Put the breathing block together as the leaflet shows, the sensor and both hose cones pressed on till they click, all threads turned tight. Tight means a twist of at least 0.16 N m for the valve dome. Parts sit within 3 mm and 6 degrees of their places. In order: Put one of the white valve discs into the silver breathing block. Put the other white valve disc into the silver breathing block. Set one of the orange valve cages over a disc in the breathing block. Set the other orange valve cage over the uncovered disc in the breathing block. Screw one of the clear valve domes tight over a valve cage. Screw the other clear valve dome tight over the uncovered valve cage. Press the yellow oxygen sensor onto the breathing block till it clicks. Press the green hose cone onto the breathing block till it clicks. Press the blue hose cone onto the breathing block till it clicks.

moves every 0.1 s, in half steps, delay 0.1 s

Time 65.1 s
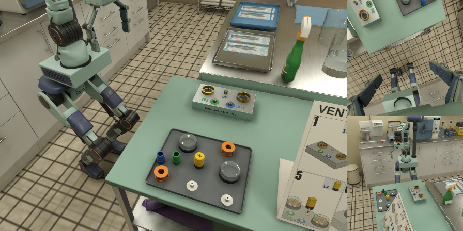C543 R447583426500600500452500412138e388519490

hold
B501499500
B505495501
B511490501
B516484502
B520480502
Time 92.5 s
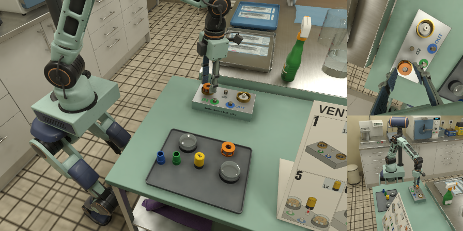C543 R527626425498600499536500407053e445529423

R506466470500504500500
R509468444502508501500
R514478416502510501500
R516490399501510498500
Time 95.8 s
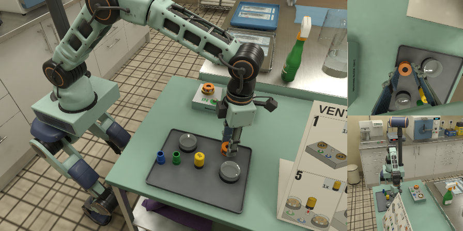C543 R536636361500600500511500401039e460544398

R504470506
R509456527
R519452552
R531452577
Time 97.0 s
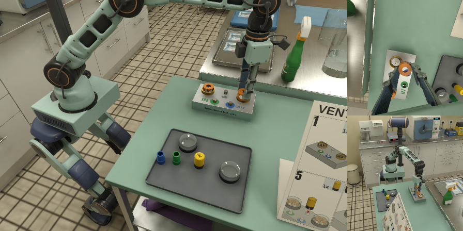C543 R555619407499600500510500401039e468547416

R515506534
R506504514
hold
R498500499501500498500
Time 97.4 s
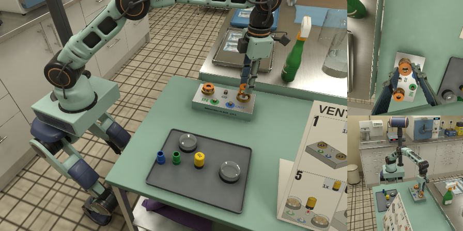C543 R558620414500600500511500401039e471550420

hold
hold
R503500499
R503504499
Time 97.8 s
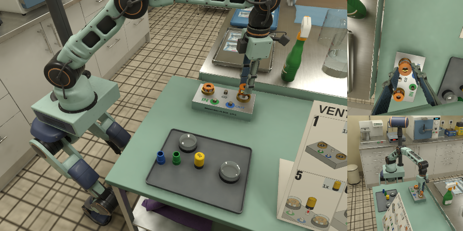C543 R557620414500600500511500401039e470549420

R500508500
R500510500
R500510500
R500512500
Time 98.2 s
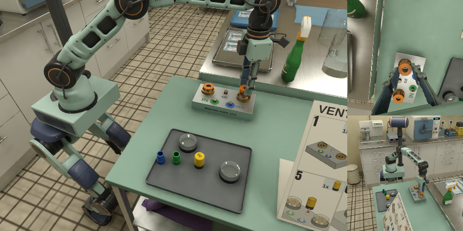C543 R558621414500600500511500401039e470550420

R500512500
R500512500
R500512500
R500510500
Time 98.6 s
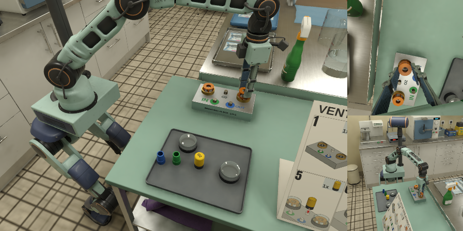C543 R558624414500600500511500401039e470550420

R500510500
R500510500
hold
hold
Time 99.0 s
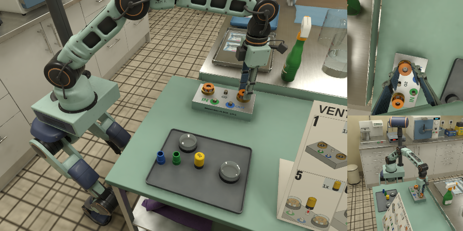C543 R558626414500600500511500401039e470550420

hold
R500500500500500500514
hold
hold
hold
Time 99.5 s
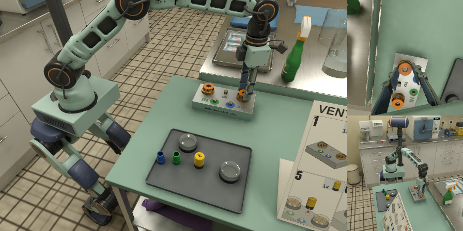C543 R558626414500600500511500401046e471550419

hold
hold
R499486497
R496470489500500500517
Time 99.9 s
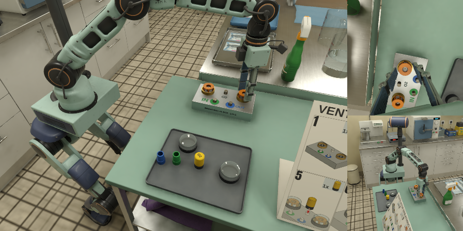C543 R558626414500600500511500401053e471550419

R489464463500498500500
R479470434
R469480403500496500500
R463488384
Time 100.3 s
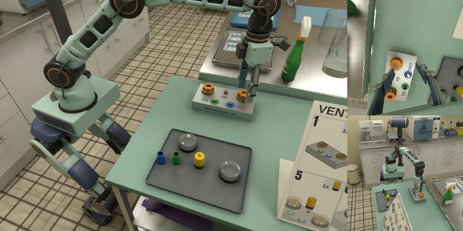C543 R554619404500600500512500401070e468548416

R461496374499496502500
R462504377499496502500
R463512380500496500500e487500458
R460516376500496500500e489504455
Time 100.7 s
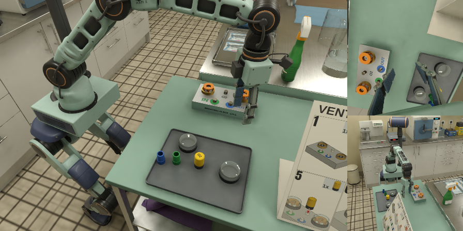C543 R546619377500600500515500401070e463545406

R461520379499496502500
R463524380497496501500
R467524398498496499500
R475522419
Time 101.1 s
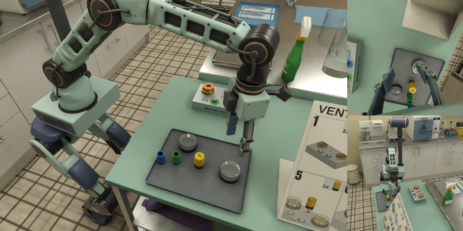C543 R537624351500600500518500402070e461547395

R484516446
R489514468499498502500
R495508487
R500502496
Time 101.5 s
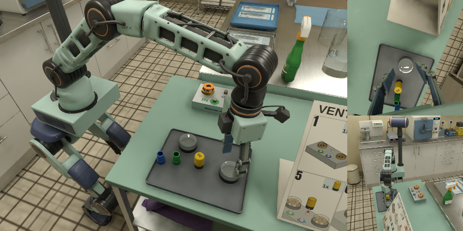C543 R534627341500600501520501402070e461550388

hold
hold
R500518500
R500534500
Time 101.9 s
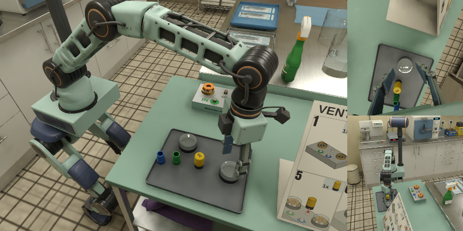C543 R534627340500600500520500402070e461550388

R500542500
R500538500
R500532500
R500526500
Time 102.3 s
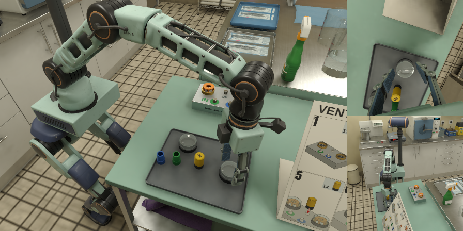C543 R534636340500600500520500402070e462552387

R500514500
hold
R500500500
R500500500498500499484
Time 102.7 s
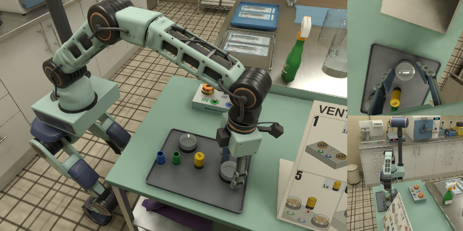C543 R534639340500600500520500402070e462552387

hold
hold
hold
hold
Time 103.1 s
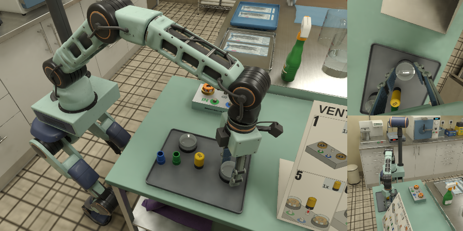C543 R534639340500600499520499402057e462552388

hold
R501486503502494501500
R503472508502484501500
R509460527500460500500
R516456550500436500500
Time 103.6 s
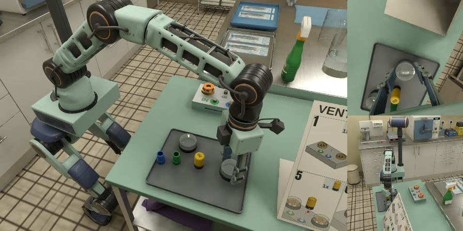C543 R534636341500600500525500403056e461551388

R523454576500412500500
R530458590500398500500
R532466600500392500500
R533472605501388503500
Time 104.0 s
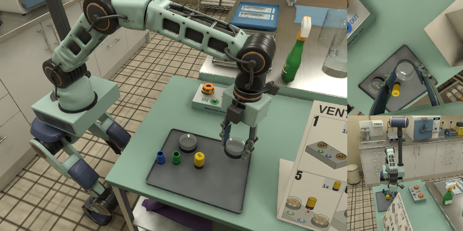C543 R539626356500600500576499435056e460547392

R533476605499390502500
R533480605500390500500
R533484607502390501500
R533490605502392501500
